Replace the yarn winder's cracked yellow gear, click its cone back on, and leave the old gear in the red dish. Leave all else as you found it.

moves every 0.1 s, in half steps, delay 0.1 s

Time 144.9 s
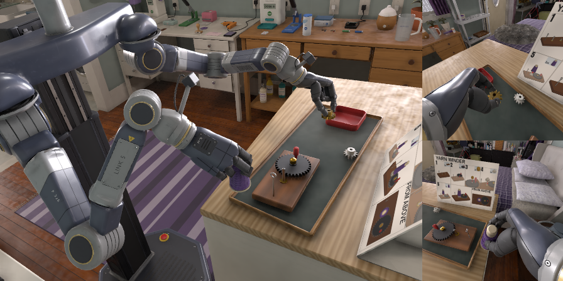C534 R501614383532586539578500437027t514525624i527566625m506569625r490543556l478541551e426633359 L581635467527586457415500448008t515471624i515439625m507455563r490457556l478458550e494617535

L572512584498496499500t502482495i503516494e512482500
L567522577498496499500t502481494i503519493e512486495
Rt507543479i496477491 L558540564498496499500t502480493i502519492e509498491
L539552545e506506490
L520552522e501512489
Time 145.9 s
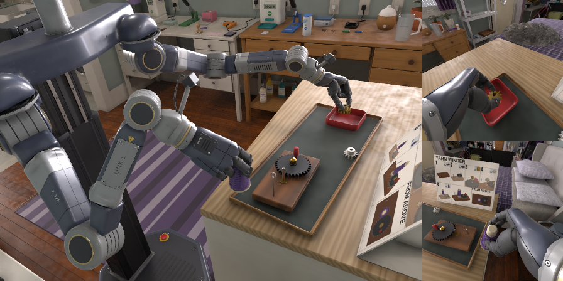C534 R501614383532586539578500437027t515525624i527566625m505569625r490543556l478541551e426633359 L600647488530585457417501444008t515470624i515439625m507455563r490457556l478458550e494619534

Li501509498
hold
hold
hold
hold
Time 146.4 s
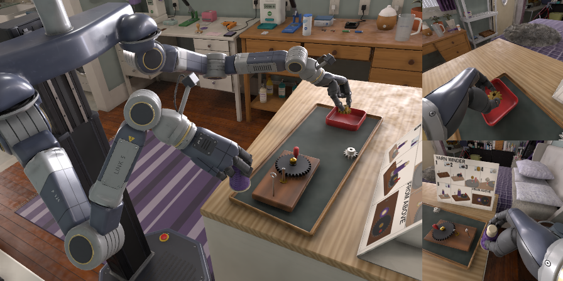C534 R501614383532586539578500437027t515525624i527566625m505569625r490543556l478541551e426633359 L600647488530585457417501444008t515470624i515439626m507455562r490457556l478458550e494619534

hold
L504502500
hold
Rt508543479i494477491 L502502501
hold
hold
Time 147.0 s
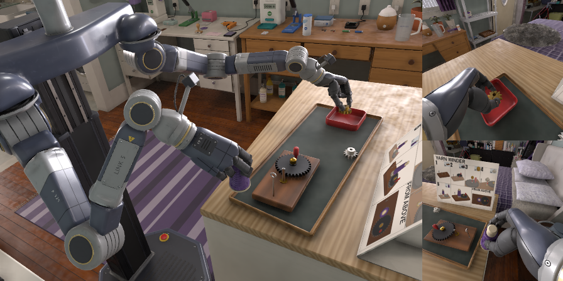C534 R501614383532586539578500437027t516525624i526567626m505568625r490543556l478541551e426633359 L600647488530585457417501444008t515470624i515439626m507455562r490457556l478458550e494619534

L511514504499502502500
L519528506496502503500
L518538505
Rt505543479i495475490m500482492 L510544503
L505536503
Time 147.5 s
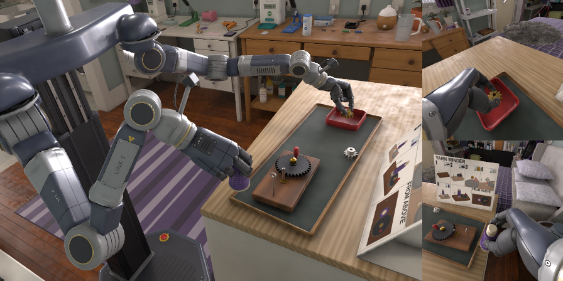C534 R501614383532586539578500437027t517525624i525567626m505568625r490543556l478541551e426633359 L602654488529585456417499445008t515470624i515439626m507455562r490457556l478458550e495620531

L503526504
hold
Rt503543479m501482493
L503504502
hold
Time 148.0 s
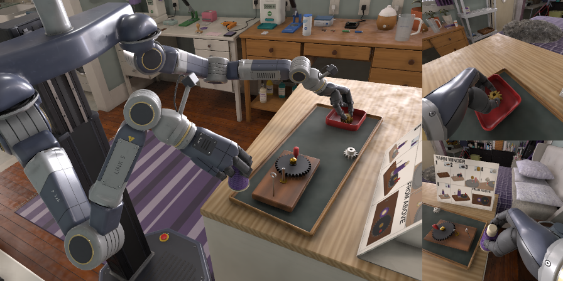C534 R501614383532586539578500437027t517525624i523568626m504568625r490543556l478541551e426633359 L603657488529585456417499445008t515470624i515439626m507455562r490457556l478458550e495622531

Lt501493499i501507498
Lt500498499i500502499
L501506503t500501500i500499500
Rt503543480 Lt500502500i500498500
Lt500503500i500497500
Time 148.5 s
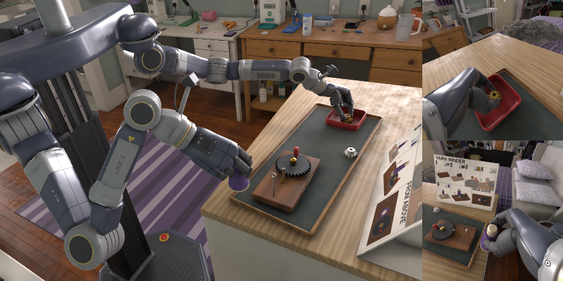C534 R501614383532586539578500437027t517525624i523568626m504568625r490543556l478541551e426633359 L602657488529585456417499444011t515472624i515437626m507455562r490457556l478458550e495622531

Lt500504500i499496500
Lt500508500i500490500m500502503r500502504l500502504
Lt500506500m500501507r500501503l500501503
L503500502r500502507l501502506
Rt502543480 L503484502t500501500m500500506r500501504l501501503e506484506
